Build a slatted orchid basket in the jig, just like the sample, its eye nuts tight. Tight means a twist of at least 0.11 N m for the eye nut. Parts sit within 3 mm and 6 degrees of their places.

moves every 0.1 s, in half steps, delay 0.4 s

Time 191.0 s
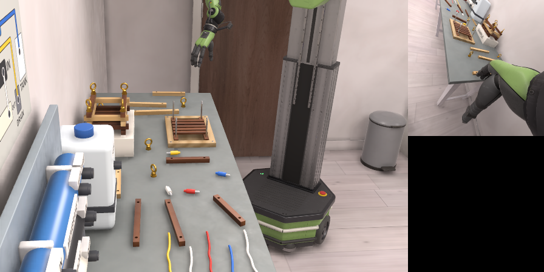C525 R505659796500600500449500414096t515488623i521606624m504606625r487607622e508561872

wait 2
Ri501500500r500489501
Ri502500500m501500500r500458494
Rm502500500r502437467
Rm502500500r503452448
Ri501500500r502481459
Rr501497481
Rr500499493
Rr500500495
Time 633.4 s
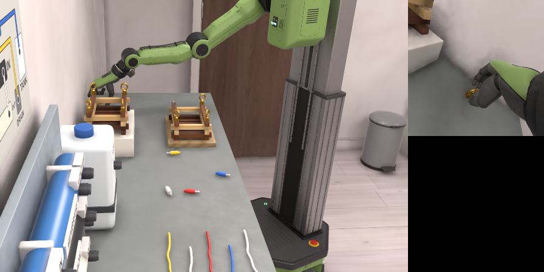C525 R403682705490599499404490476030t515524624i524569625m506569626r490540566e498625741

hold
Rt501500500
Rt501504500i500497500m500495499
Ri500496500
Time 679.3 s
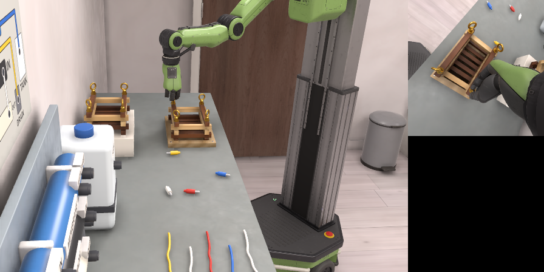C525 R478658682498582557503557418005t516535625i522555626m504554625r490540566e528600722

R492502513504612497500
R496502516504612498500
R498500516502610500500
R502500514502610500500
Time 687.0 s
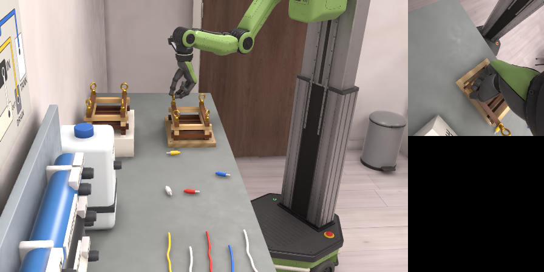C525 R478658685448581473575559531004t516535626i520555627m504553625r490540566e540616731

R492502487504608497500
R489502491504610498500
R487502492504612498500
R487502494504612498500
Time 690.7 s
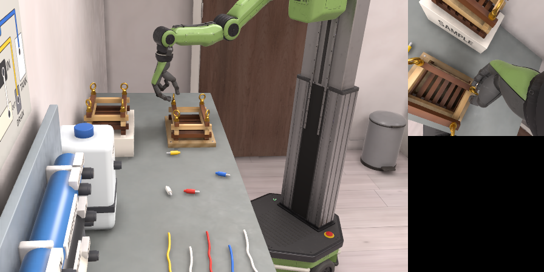C525 R476658683559580505420559496025t515527624i523567626m506566625r490540566e525602728

hold
Ri499493500m498490499
Rt500506499i499493499m500493498
Rt500509498i500493500m500488496
Rt500513496i499493499m501488495
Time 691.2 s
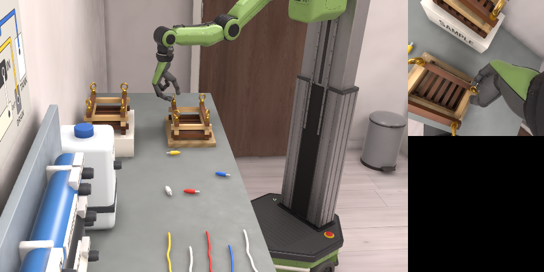C525 R476658683559580505420560496020t515530624i523565626m506564625r490540566e525603728

R502500500500500500500t501518494i499491498m501488495
Rt501521492i499488497
Rt500523491m500490495
Rt499525490i500490497
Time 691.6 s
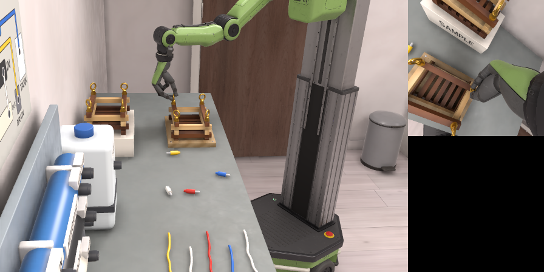C525 R476658683559580505420559496007t516536625i521559627m504557626r490540566e525602728

hold
hold
R504502502500508498500
R503502504500518500500
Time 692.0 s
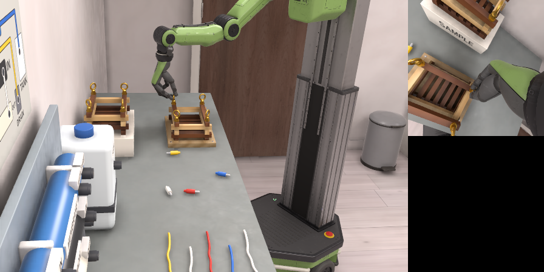C525 R476658683559581505419559496005t516536625i521557627m504555625r490540566e525603728

R503502506500540500500
R503502508502560500500
R505502509502568500500t497507497
R505502509500568500500t497512495
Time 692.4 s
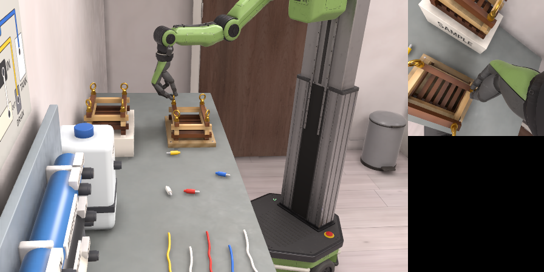C525 R476658683559581503419559498005t516536625i522556627m504555625r490540566e525603728

R507502507500558500500t498517493i499494498
R509502505500546498500t501525490i500499499
R510502503500536498500t503532487i500499500m501489495
R508504501500528498500t503532486i500498499m501487493
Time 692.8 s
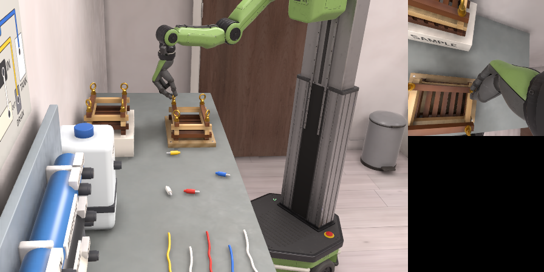C525 R475658683554582479424558531005t514534626i522553626m504556625r490540566e527607731

R508508501500516498500
hold
Rt497494503
Rt498489505
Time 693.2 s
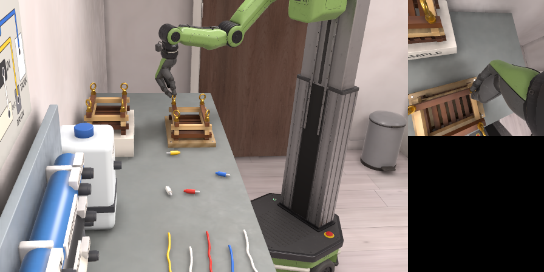C525 R475657684544582463437557552003t514538624i522551626m504559627r490540566e529610733

Rt499491503i500497499m501491495
Rt500499500i500499500m500500499
Rt500503497i500501500m499505501
Rt500501498i500503500m499506502
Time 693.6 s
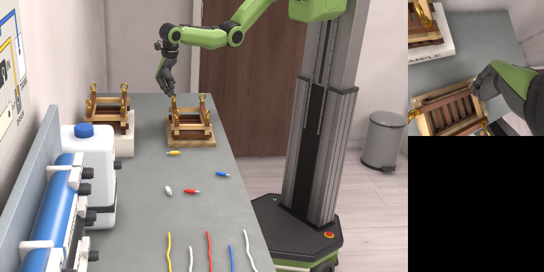C525 R475657683542582460439557555000t513545623i522552625m504555625r490540566e530610733

Rt500499499i500504500m499505502
Rt499496500i500504500m499504501
Rt499485502i500512500m501510500
R508512503t499481503i501510500m502512500
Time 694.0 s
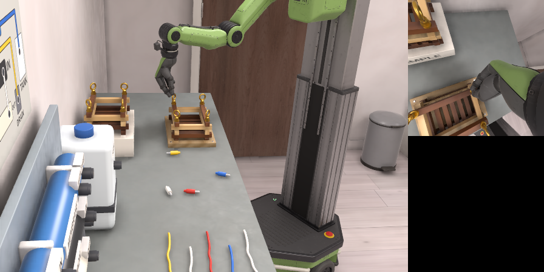C525 R475657683542582461440557555000t514544622i522553626m504557624r490540566e529610733

Rt498479504m503505500
Rt499490502m502499500
Rt500500501m501497500
Rt501504500
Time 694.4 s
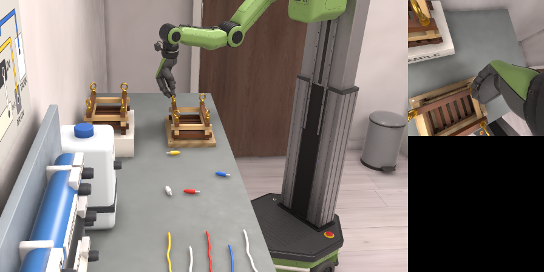C525 R475657684542582461440558555012t516537622i522562626m504566625r490540566e530610733

Rm500499500
Rt500502499
R500500498500498500500
R498502496500474500500i501500500
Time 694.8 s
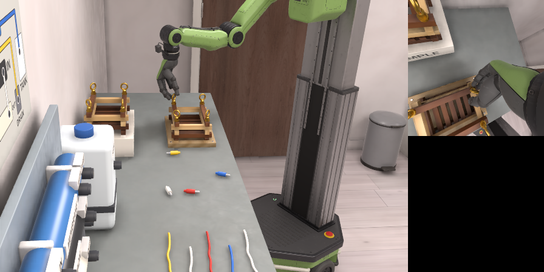C525 R476658684543582461440558555028t514524625i523566626m506567625r490540566e530611734

R499502494500450498500
R499502494500454498500
R498502496500472498500
R500500498500488500500
hold
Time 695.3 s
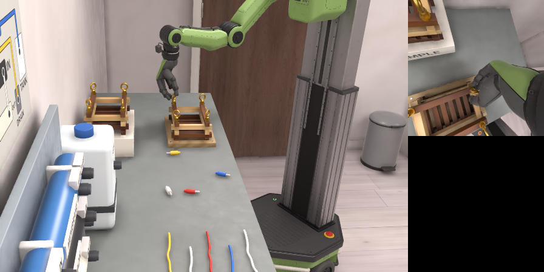C525 R476659684546582464436558551024t515527624i523566626m506566625r490540566e530610733

hold
hold
R500502500
R502502502
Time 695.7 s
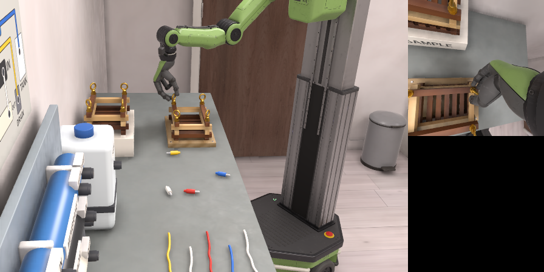C525 R476659683553581477427558535024t515527624i524566626m506566625r490540566e528608732

hold
hold
hold
Rt501514500i497493500m498491500
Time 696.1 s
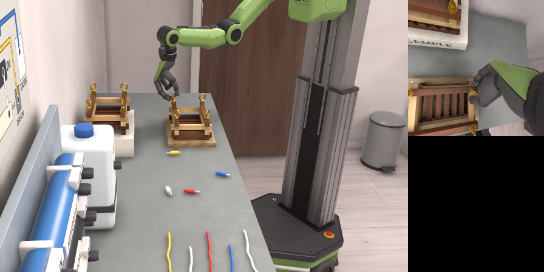C525 R476659683553581477427558535024t515527624i524566626m506566625r490540566e528608732

hold
Ri498493500m499490499
Rt501508499i499493500m500490498
Rt501512497i500493499m500488496
Rt502517494i500491498
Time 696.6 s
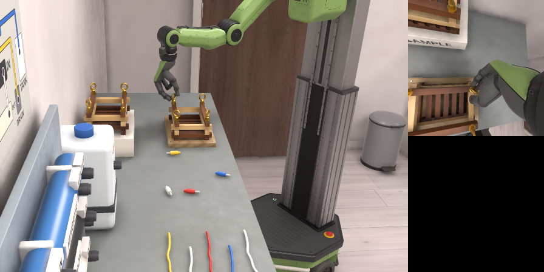C525 R476659684553581477427558535019t515530624i523564626m505564626r490540566e528608732

Rt502520493i499489497
Rt501522492i499490497
Rt501524491
Rt501526490
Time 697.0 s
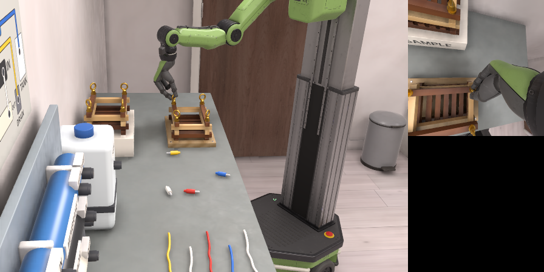C525 R476659684553581476426558535007t515535626i521557626m504558627r490540566e528608732

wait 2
R502500500500508500500
R504500500500518500500
R504500502500536500500
R505502505500552500500t498508497
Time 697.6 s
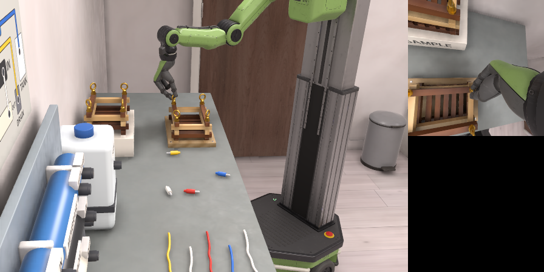C525 R476659684553582477426558535006t516536625i521556627m503558627r490540566e528608732

R505502505500552500500t499513495i500494498
R506500501500542500500t500519492i500497499
R506500499500534500500t502527489i500501500m501489495
R506500499500526500500t504533485
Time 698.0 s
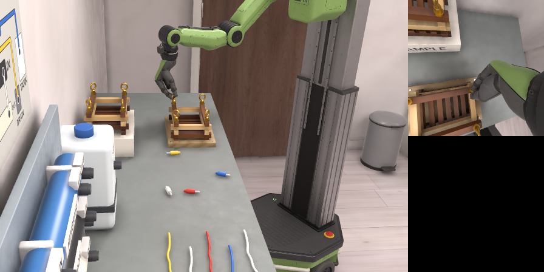C525 R476659684547582467433557548006t515535626i521553626m503559627r490540566e529610733

R504500498500514500500t505536484i499497499
hold
Rt500497502m500493497
R498500498500502500500t500491504m501493497
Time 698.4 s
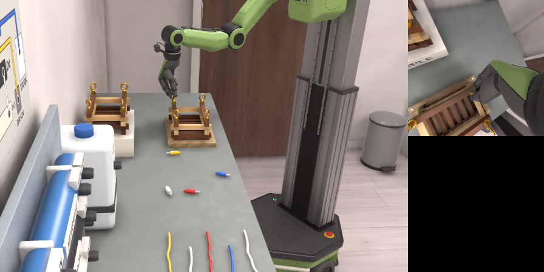C525 R476659685535582454450557565006t513534625i521550625m504560627r490540566e531613735

Rt501488504m501494497
Rt501494502m501496498
Rt500501500i500499500m500498499
Ri500501500m499500500
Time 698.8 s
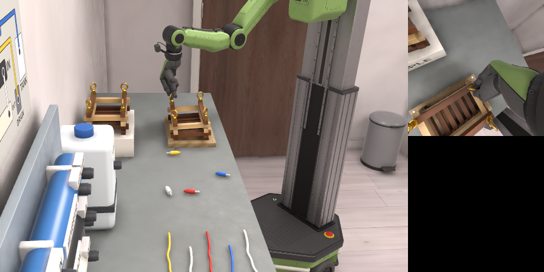C525 R477659685534582453453558567000t512543623i520551625m504552624r490540566e532613735

Rm500501500
Rt500499499i500503500m500503500
Rt500497499i500504500m500504500
Rt500495500i500505500m500504500
